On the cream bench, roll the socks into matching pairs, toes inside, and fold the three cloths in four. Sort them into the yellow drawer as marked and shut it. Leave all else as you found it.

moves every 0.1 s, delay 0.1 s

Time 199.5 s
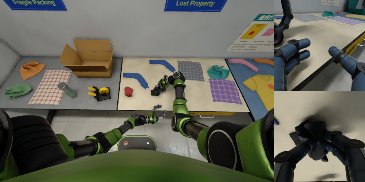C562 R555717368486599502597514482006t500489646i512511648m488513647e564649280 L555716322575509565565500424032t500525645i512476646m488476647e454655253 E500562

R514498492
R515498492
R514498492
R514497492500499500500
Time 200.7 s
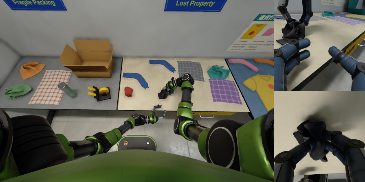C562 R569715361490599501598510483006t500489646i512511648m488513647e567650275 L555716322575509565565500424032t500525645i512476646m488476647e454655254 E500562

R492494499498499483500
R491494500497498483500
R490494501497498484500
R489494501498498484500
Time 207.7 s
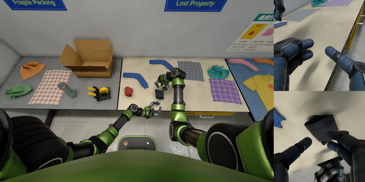C562 R554698363501600501591500458025t500478646i512521647m488521646e560652270 L548711327582526551543532415021t500519645i512481646m488481646e449655249 E500562

R505495497500505500500 L487490508508510517500i500499500m500499500
R506495497501505500500 L487490508508510517500
R506496497501505499500 L487490509508510517500
R506496497501505499500 L487490508508510517500
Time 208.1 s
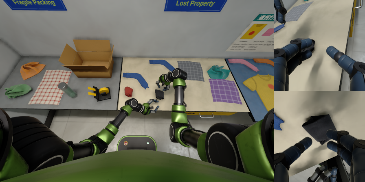C562 R556696362501600502588500452025t500478646i512520647m488521647e561653268 L543708330582538544524547415025t500521646i512480647m488480647e449655250 E500562

R505496497500505499500 L488490508508510517500
R505496497500505500500 L488490508508510517500
R505496497501505500500 L488490509508510517500
R506495497501505499500 L488490508508510517500
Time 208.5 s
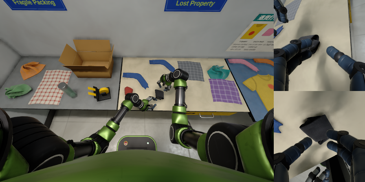C562 R558695361502600502585500447025t500478646i512520647m488521647e561653267 L539705333578550538502558419025t500521646i512479647m488480647e451655252 E500562

R506495497501505499500 L488490508508509517500
R506495497500505499500 L488490508507509517500
R505496497501505500500 L487490508507510517500
R505496497501505500500 L487490508508510517500
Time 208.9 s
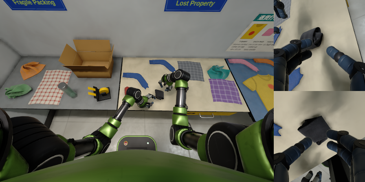C562 R560694361503600503581499442025t500478646i512520647m488521647e561653265 L534702336570562535480564425025t500521646i512479647m488480647e453655256 E500562

R505496496501505499500 L488490508508510517500
R506496496500505499500 L489491507508510517500
R506495497500505499500 L489490507508510517500
R506495497501505500500 L488490507508510517500
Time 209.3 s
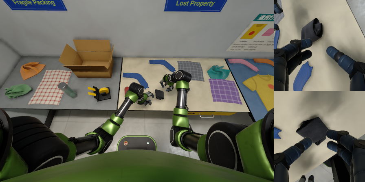C562 R562693360503600503578499437025t500478646i512520647m488521647e561654263 L530699339561572533458564436025t500521646i512479647m488480647e456654260 E500562

R505495497501505500500 L488490507508510517500
R505496497501505499500 L488490507508510517500
R505496497501505499500 L488491507508510517500
R505496497500505499500 L488491507508510517500
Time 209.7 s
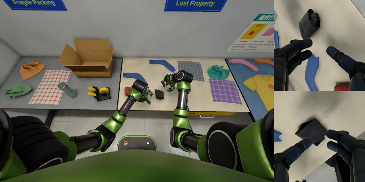C562 R564691359504600504574500432025t500478646i512520647m488521647e561654262 L525696342549580534438559449025t500521646i512479647m488480647e459653262 E500562

R505496497500505500500 L489491507508510517500
R505495497501504500500 L488491507508510517500
R506495497501505499500 L488491507508510517500
R506495497501505499500 L488491507508510517500
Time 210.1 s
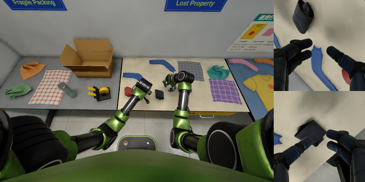C562 R566690358504600504570500428025t500478646i512520647m488521647e561654261 L521693345536586536421549463025t500521646i512479647m488480647e462653264 E500562

R505496497500505499500 L488491507508510517500
R505496497500505500500 L488491506508510517500
R505496497501505500500 L488491506508510517500
R505495497501505499500 L488491507508510517500
